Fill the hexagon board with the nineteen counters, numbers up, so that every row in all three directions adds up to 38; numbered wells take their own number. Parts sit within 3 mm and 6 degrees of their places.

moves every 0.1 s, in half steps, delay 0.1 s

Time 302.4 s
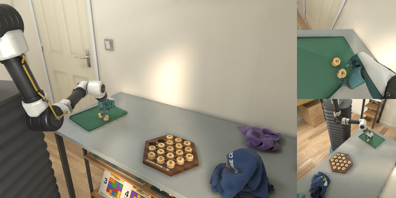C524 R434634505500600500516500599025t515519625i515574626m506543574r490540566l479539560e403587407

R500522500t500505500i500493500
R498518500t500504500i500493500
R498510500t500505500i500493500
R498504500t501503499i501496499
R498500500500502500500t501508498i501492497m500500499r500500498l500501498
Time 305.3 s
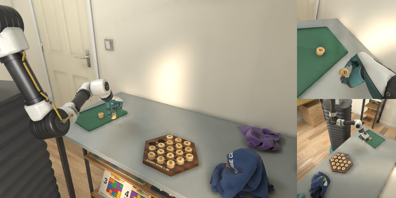C524 R450628490499600500545500589016t515524624i515566625m507545563r490543556l478542550e416584392

R597496406500550498500
R597498406500550500500
R597498406498550500500
R597500406498550500500
R597502408498550500500
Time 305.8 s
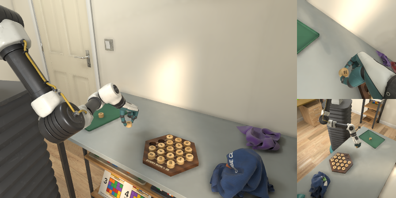C524 R477628465500600500580500560016t515524624i515566625m507545563r490543556l478542550e441566370

R590502414500548500500
R579502425500542498500
R564502438500536498500
R551504450500528500500
R538502463498520500500
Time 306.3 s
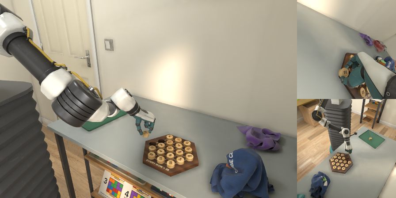C524 R496629447500600500595500531016t515524624i515566625m507545563r490543556l478542550e452551365

R528500474498516500500t502514497
R518500484
R509502491500506500500
R505506494
R500512498
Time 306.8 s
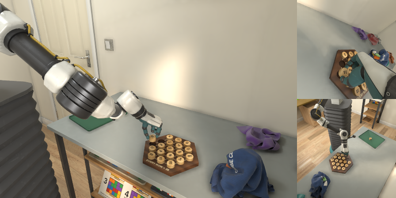C524 R502630440499600500598500519016t516524624i515566625m507545563r490543556l478542550e455547365

R500514500
R498514502
R498508502
R498504502
hold
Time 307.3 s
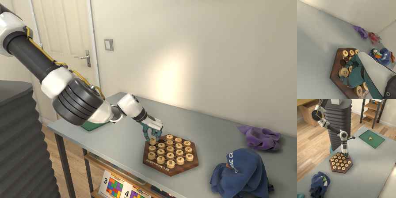C524 R503634440499600500598500519016t516524624i515566625m507545563r490543556l478542550e452552366

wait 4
R498496502
hold
R498496504
hold
hold
hold
